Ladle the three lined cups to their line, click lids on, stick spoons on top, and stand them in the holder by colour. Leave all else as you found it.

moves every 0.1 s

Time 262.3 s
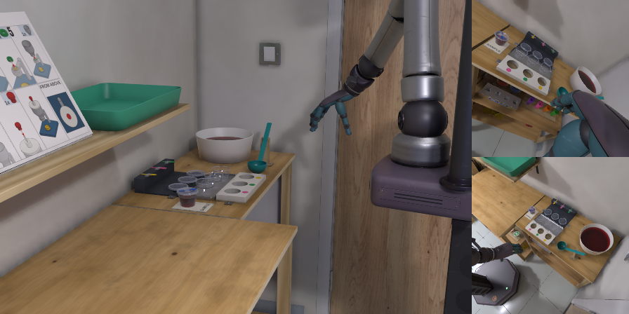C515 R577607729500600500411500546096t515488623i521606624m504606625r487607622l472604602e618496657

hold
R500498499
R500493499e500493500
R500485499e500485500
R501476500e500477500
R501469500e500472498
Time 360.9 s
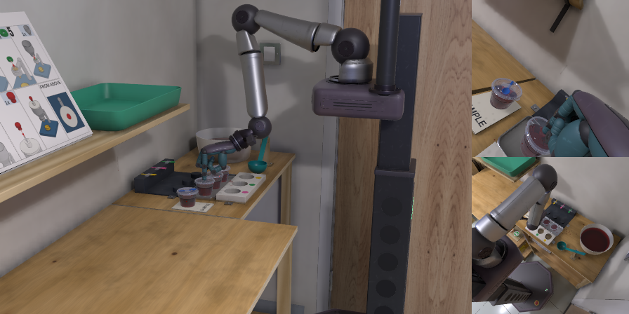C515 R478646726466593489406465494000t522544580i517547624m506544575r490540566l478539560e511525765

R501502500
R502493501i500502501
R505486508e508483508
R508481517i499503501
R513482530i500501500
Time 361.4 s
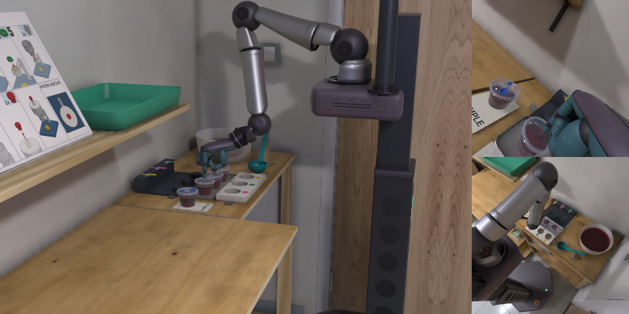C515 R478644727467594489406467494000t522544580i517548625m506544575r490540566l478539560e513521766

R517488540i500499500
R517494540
R514497534
R510498521
hold
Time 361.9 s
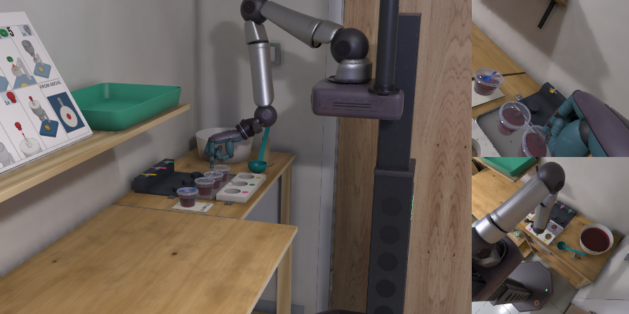C515 R484640742467594489406467494000t522544580i517548625m506544575r490540566l478539560e519517775

hold
hold
hold
R501504500
R501509500
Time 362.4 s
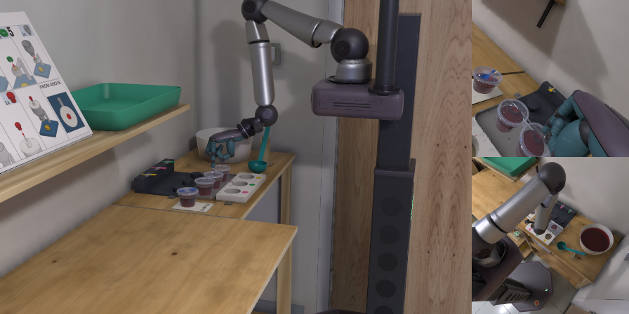C515 R484640743467594489406467494000t522544580i517548625m506544575r490540566l478539560e519517775

R501515500499499500500
R501519500
R501520500
R501518500
R501513500
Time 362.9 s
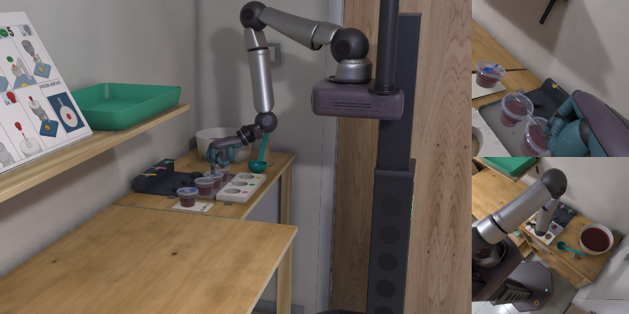C515 R484645743467594488406466493000t522544580i517547624m506544575r490540566l478539560e518523777

R501511500
R501503500
R501495502
R503488509
R506482520
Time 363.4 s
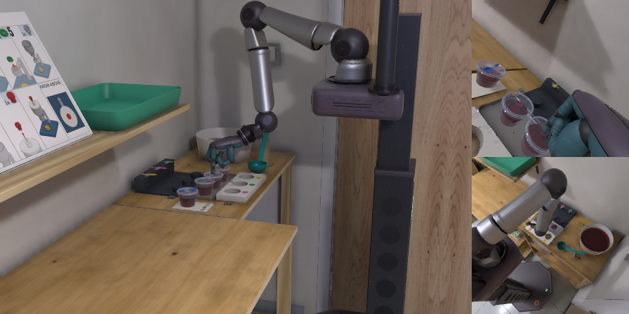C515 R484645743467594488406466493000t522544580i517548625m506544575r490540566l478539560e519522777

R512481535
R516487546
R516493547
R513496539
R508498524
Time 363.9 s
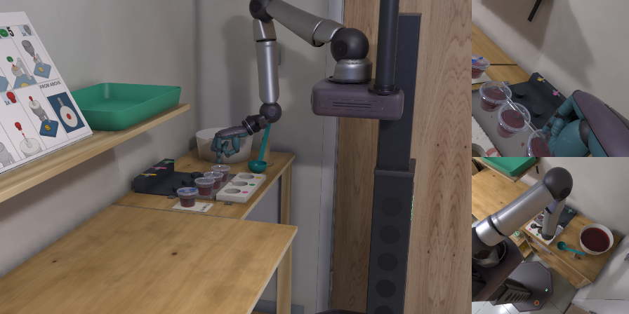C515 R489640759468594488406467493000t522544580i517548625m506544575r490540566l478539560e527515784

R505499512
hold
hold
hold
hold
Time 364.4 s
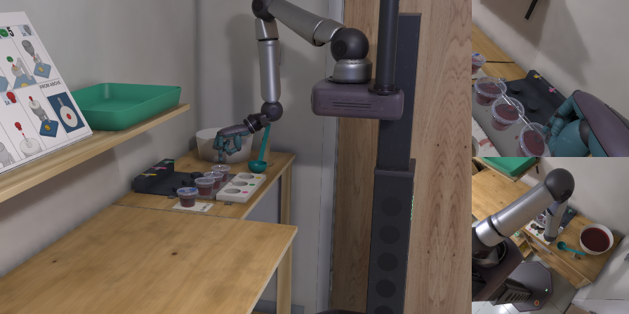C515 R490640762468594488406467493000t522544580i517548625m506544575r490540566l478539560e528514785

hold
R500499499
R500499498
hold
hold
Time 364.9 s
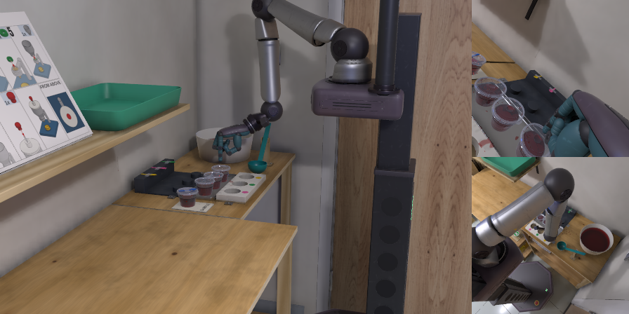C515 R490640761468594488406467493000t522544580i517548625m506544575r490540566l478539560e528514785

hold
R501500500
hold
hold
R501504500
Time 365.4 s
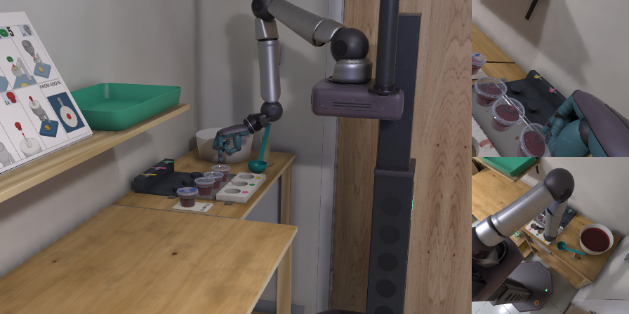C515 R490640761468594488406467493000t522544580i517548625m506544575r490540566l478539560e528514785

R501508500
R501514500500501499500
R501518500
R501519500
R502518500
